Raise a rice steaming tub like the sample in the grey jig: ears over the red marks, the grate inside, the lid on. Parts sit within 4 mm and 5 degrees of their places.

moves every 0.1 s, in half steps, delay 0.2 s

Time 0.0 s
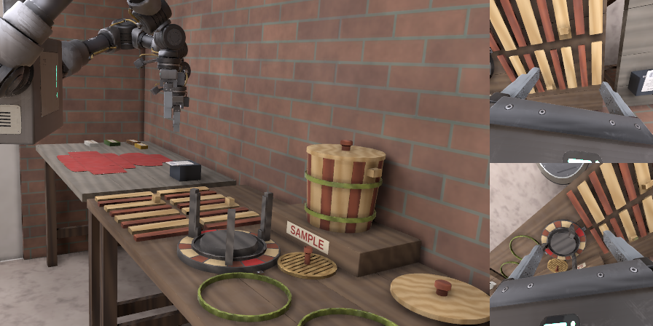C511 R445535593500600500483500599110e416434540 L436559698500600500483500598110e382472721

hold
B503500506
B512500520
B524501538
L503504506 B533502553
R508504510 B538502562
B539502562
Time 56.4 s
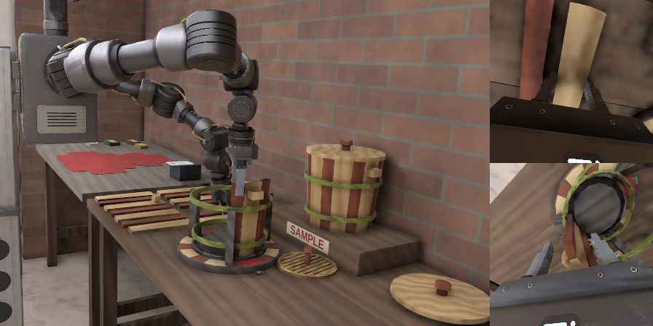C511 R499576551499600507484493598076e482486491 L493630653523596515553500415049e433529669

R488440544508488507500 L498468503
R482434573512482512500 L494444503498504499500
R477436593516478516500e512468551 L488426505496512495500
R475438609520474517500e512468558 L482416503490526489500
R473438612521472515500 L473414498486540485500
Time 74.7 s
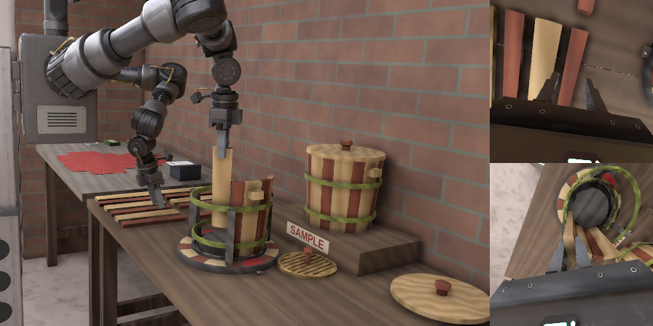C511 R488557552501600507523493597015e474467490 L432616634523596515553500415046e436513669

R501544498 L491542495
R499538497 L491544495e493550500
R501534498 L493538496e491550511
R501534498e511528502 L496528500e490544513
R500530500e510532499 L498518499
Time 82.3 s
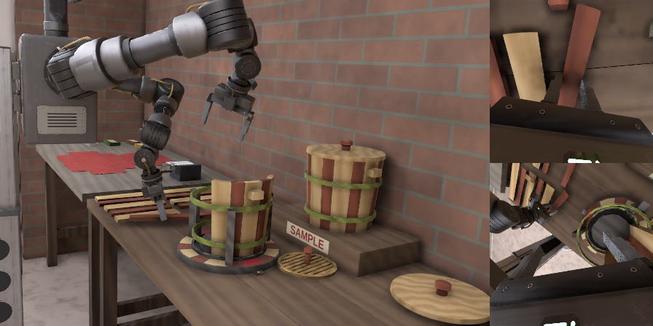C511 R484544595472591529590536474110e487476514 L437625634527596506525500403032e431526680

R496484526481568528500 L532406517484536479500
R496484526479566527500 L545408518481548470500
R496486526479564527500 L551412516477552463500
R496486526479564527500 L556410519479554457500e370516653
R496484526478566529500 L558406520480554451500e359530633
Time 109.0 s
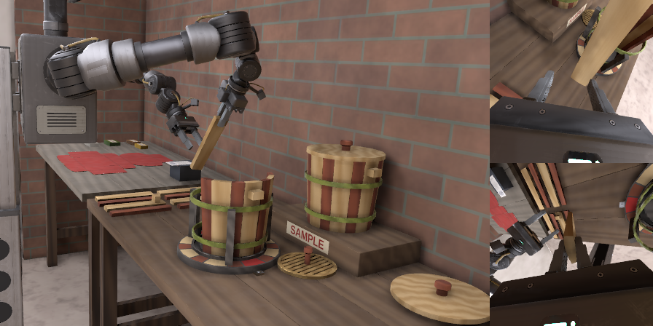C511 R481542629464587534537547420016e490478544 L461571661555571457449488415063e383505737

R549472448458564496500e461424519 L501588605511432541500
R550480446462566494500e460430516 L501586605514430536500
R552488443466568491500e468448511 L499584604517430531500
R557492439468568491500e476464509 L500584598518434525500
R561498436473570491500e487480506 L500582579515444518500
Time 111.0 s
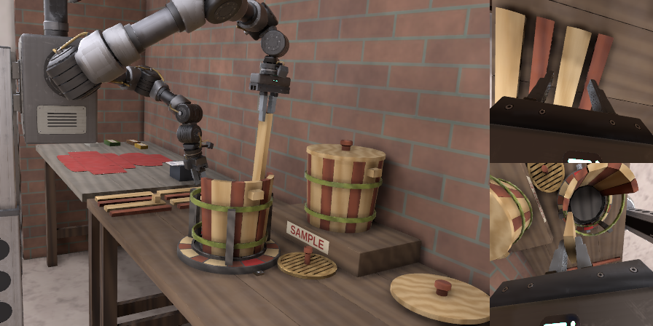C511 R516535593494600496415493448016e479457548 L462615707523596515553500415063e402516725

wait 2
R501506498 L498500499500500500493
R502514497
R503532495 L500500500
R504550493 L501500498
R501572494 L496504495
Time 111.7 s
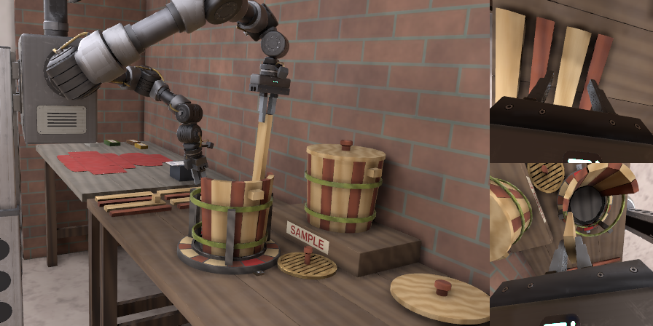C511 R516536592494600496415493448016e480457547 L462615707523596515553500415062e402516725

R500586493 L490508494
R498588496 L479516488
R499582497e520544498 L469524482
R500568500 L462532478
R500556500 L459534478
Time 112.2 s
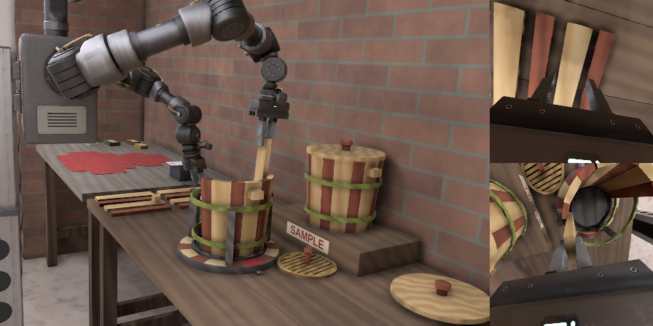C511 R516555591494600496415493448016e486468544 L460617705523596515553500415056e401517725

R503544499 L466534480
R504538498 L472532484
R503536499 L480528486
R501534498 L486524492
R501530498e510530499 L491516495
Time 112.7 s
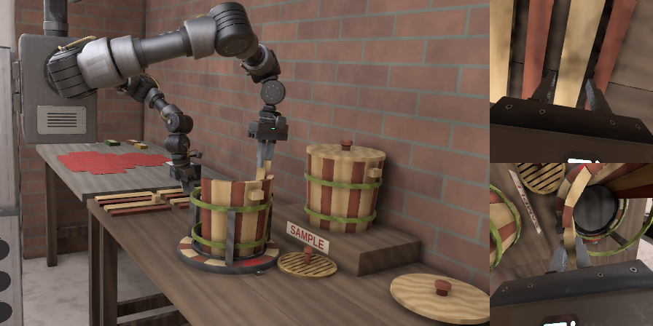C511 R517570591494600496415493448016e489477544 L451625700523596515553500415056e399523726

R501522498e508526498 L495510497
R499514497e505518499 L497504498
R498506499
hold
R499500502
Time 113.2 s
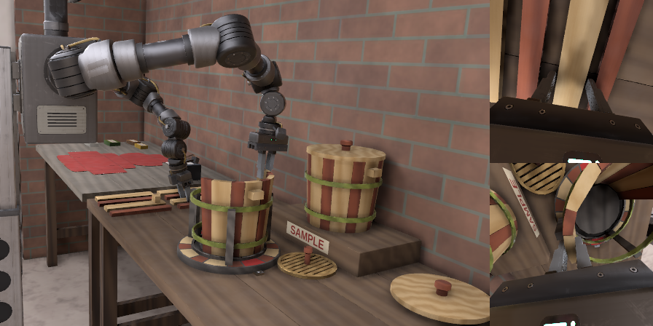C511 R517577590494600496415493448016e491483544 L449630699523596515553500415056e398526725

hold
R500500500
R500500500500500500540 L500500500500500500460
R500500500500500500540 L500500500500500500460
R500498500500500500540 L500500500500500500460
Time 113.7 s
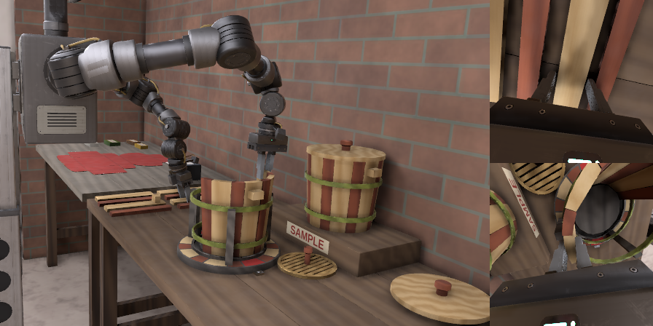C511 R517577590494600496415493448016e491483544 L449629699523596515553500415056e398526725

R500498500500500500540 L500500500500500500490
R500498500500500500540 L500500500500500500490
R500500500500500500540 L500500500500500500490
R500498500500500500536
R498484499 L500498500
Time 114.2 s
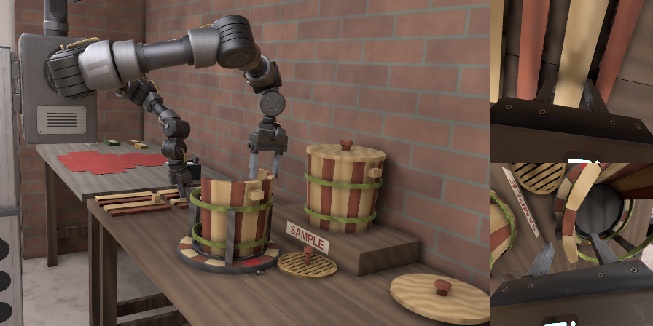C511 R517577590494600496415493448074e491483544 L449629699523596515553500415047e398526725

R496468502502504501500 L500496500
R488450512504514505500 L500484500
R477436523507526509500 L498468499
R463430539510542515500 L498444499498506499500e491460515
R451430552513554522500e493476489 L500428493496512495500e483446520
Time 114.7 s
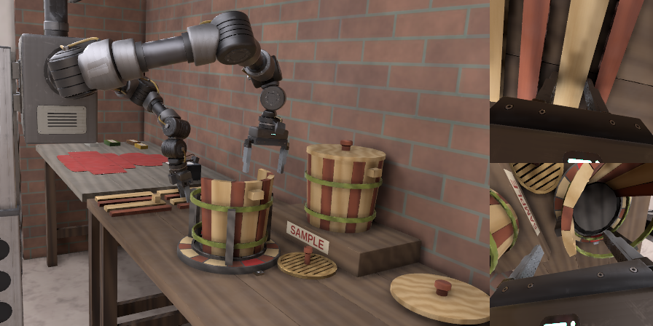C511 R516571591492600498413492451110e491480543 L449628699523596515553500415047e398526726

R445430558513560529500e494478487 L504420477490524489500
R443432561512562530500e498490485 L509424457486538485500
R441438565510564534500e504508486 L516432437483552478500
R438448570508562537500e509522489 L520438423482560471500
R434460572504560540500 L523438418482562464500
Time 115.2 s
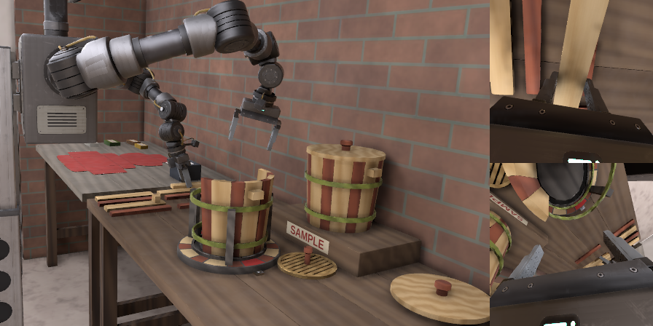C511 R504553605476596515403477494110e489475540 L450611694531595504537492408047e392514732

R433470574501558542500 L523438418485560459500
R435478571501554542500 L522438420487556455500
R441482565500546539500 L520436419490554450500
R456486546499534530500 L520434419492550447500
R474492529500520519500 L521436422494546443500
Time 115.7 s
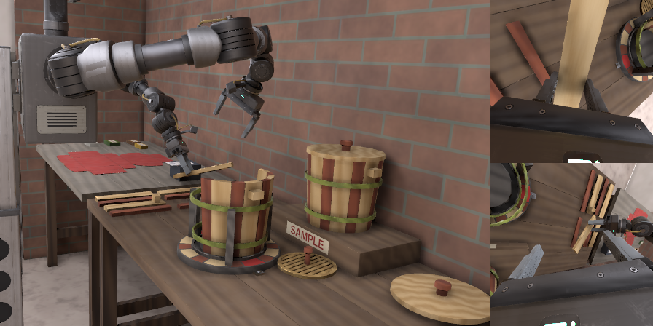C511 R487542624458583536427446541110e492484539 L455595674552580469480477405047e379515738

R487496513501510510500 L518440427496542444500e483536501
L515444435496534449500e493534496
L511460453497524461500
L507476469498514476500
L504488486498506487500
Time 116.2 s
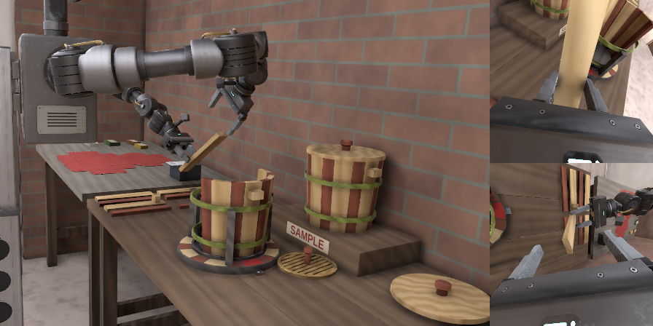C511 R481540631453576544445435553110e493491540 L459579654565549442437493423047e374524739

hold
hold
hold
R495506504500500500460
R490514508501500498460
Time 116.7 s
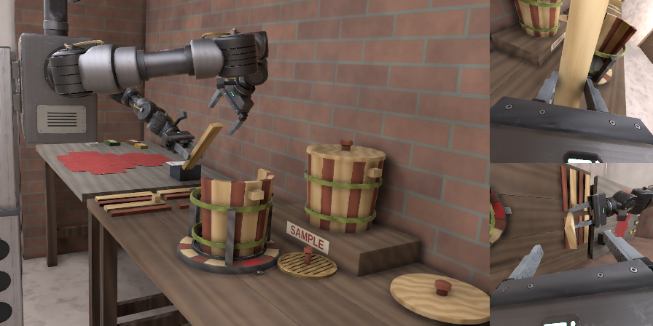C511 R481540631453576544445435552110e493491540 L460575650567541438432500427047e374527738

R484528516501500498460
R479536520500500500460
R479536520500500500460
R486526515500500500460
R491514507500500500460
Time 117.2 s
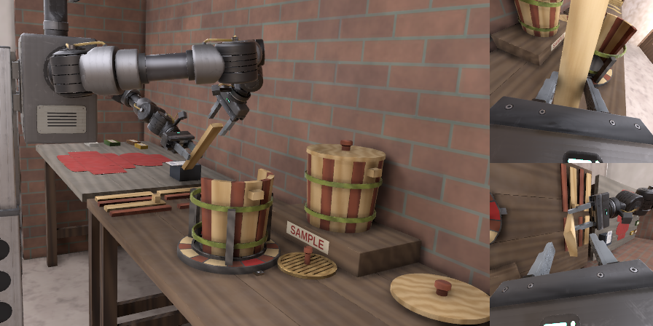C511 R477546634453576544444435552057e494495542 L460575650567541438432500427047e374527738

R496504502500500500465
R498500499
Re498492499
hold
hold
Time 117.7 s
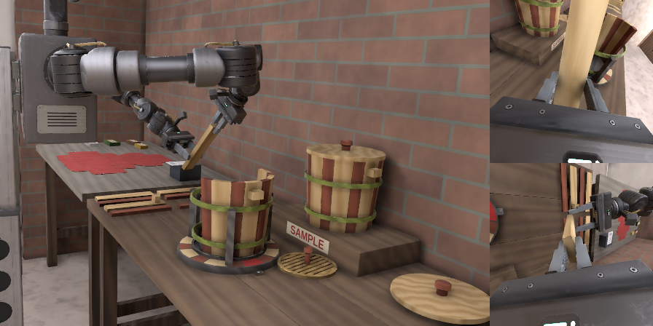C511 R476549636453576544444436552016e494497543 L460575650567541438432500427047e374527738

hold
hold
L497500501500500500515
L497498501
hold
L499500502
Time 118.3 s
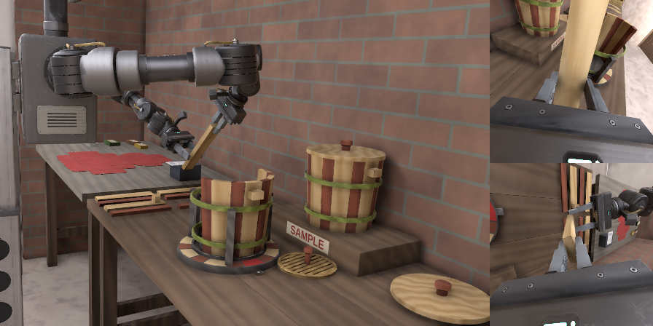C511 R476549636453576544444435552015e494496543 L460575650567541438432500427054e374527738

L499500502
R500498500501498498500 L495498504
R498494492499496495500 L483494513501500503500
R494486478498490487500 L471492522500496507500
R490470454498480476500 L457502526499490521500
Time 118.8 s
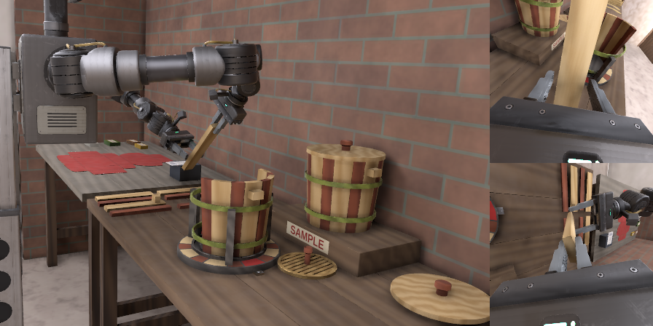C511 R476549636453577544443436552015e494496543 L459575651567541438432500427062e373526739

R486454434498468464500 L449518523499484537500
R485446415496460456500 L447538515500474551500e510458503
R485446403494452452500e473398456 L446554510501466561500
R486454394492448451500e464394451 L445560507502460567500
R486464390490444454500e457398447 L446560510506456564500
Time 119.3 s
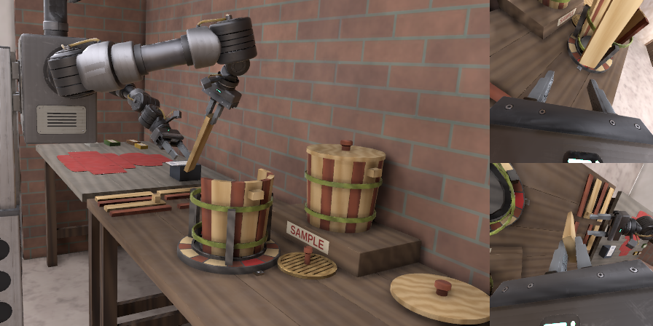C511 R473539620469590532416458535015e492483537 L448580657560560447446481418062e368519741

R488476386487442460500e453410442 L444560511508452561500
R490486383486440464500e449418437 L442560512512450558500
R494494380486440469500e455442431 L442558512517446554500
R500498379486440473500e456456425 L444556511519444551500
R506506385487444478500e461472424 L444556511522442545500
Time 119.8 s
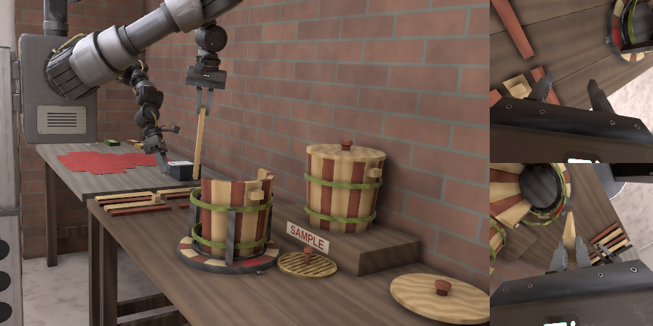C511 R470533592494599513401495489015e481458522 L433595660536589472499471404062e387509735

R506510399490452485500e464482427 L447556511525446540500
R506510427493466491500e470488445 L455558508521456531500
R505508456496480495500e481494465 L468560507516468521500
R501504482497490498500 L481550505509482512500
L492534502
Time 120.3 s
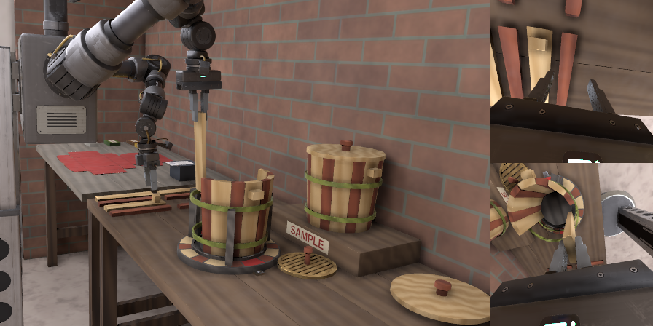C511 R471535566506600505414507450015e471451504 L420610663510600501548496412062e412506715

L497516501
hold
L500500500
hold
R500500500 L500500500500500500484
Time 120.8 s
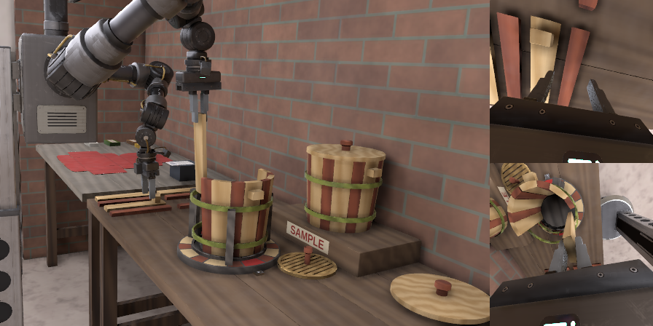C511 R471535565506600504415507447015e470451502 L418616663506600504552500415062e415512711

R500504500
R502512497
R504532493
R507552492
R508572495
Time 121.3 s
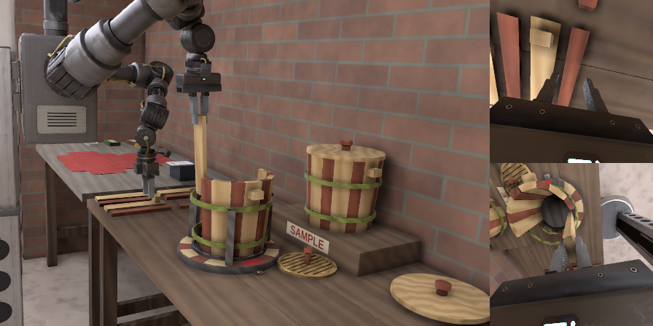C511 R471537565506600504415507447015e470452502 L419616663506600504552500415046e415512711

R505584499
R503588499e537548524 L498506499
R500582500 L493514496
R498568499 L486526492e497538498
R499554497 L479536488e491558499
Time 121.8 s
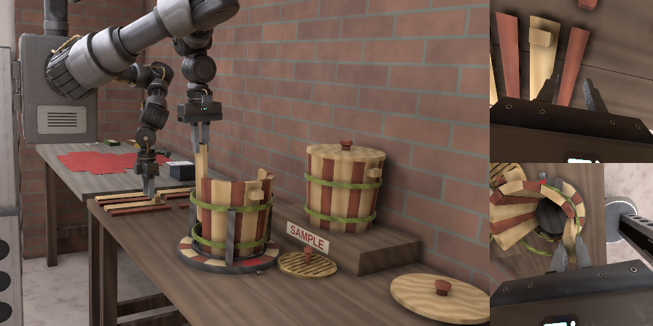C511 R473557564506600504415507447015e479463506 L418617663506600504552500415046e416512711

R499544497 L479542488e491558499
R499538497 L483542490e495548492
R498536496 L486536492e497538489
R499534497 L491528495e495530492
R501528498 L496520495
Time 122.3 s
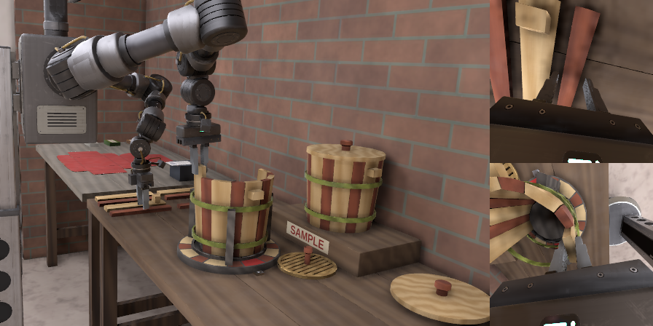C511 R472570563506600504415507447015e485473509 L414626660506600504552500415046e414524711

R501524498 L497512498
R500514500 L498504499
R498508499
L500500500
hold
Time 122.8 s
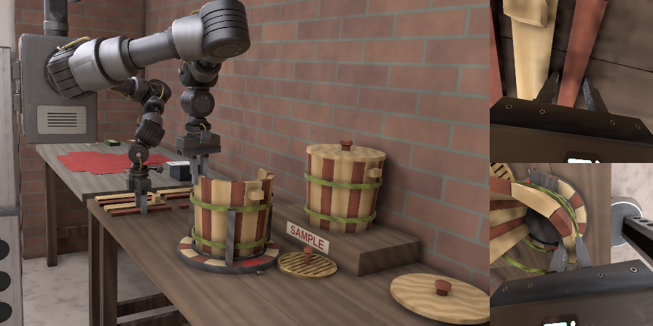C511 R473577563506600504415507447015e487478510 L413630660506600504552500415046e413529710

hold
hold
R500500500499502502540 L500500500500500500460
R500500500499502502540 L500500500500500500460
R500500500500500500540 L500500500500500500460
R500498500500498500540 L500500500500500500463
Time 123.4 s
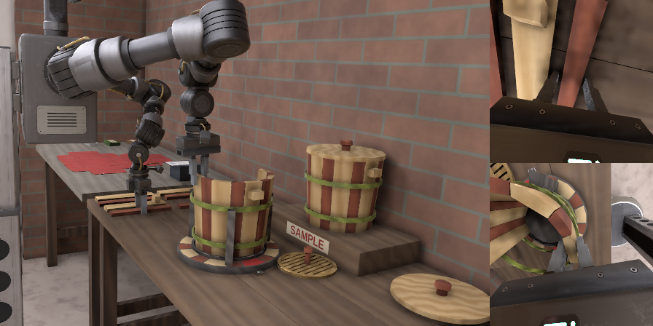C511 R473577563506600504415507448027e487479510 L413630660506600504552500415045e413529710

R498498499500500500540
R500496500500500500540
R500486500500500500540 L500498500
R500470504500496500500 L500494500
R501454517502486504500 L500484500
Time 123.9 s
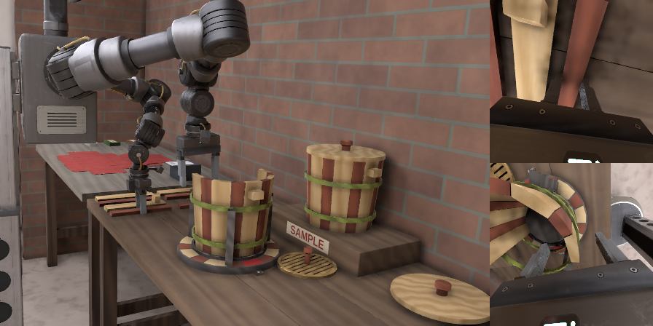C511 R473576563506600504415507448091e487478510 L413630660506600504552500415032e413529710

R502444532506474506500 L499468502
R505440550511458509500e484470495 L503446502498504499500
R507444567514444511500e491476504 L510428503496510495500
R508446577518436513500e497484510 L527418497493522489500
R508448581521434512500e500490516 L549416492488536481500
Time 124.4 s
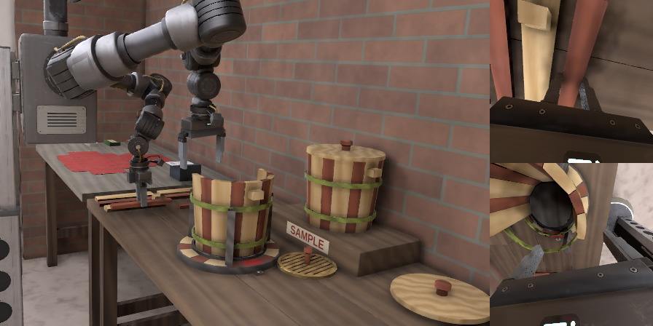C511 R473563571499600510429507429110e484471508 L414621660507600503551499414032e414524711

R509448582524434510500 L570418483483548474500
R508450581526434506500 L580420478483556466500
R508454584530434504500 L587422475484558460500
R510462585531436502500 L587422475485558459500
R511470588534438502500 L589422476490556454500e442498543
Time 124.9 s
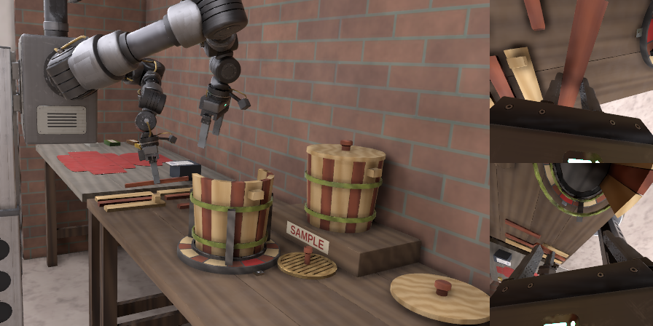C511 R476550592481595524480520404110e484469513 L429600656526595484512480403032e406509722

R512476593538438499500 L590420474492556451500e450502533
R512482593539440497500 L590420474494552448500e458510528
R510486592540442496500 L587420475496548444500
R509486587540448496500 L579426477498542448500
R510488578538454495500 L570434481501536452500
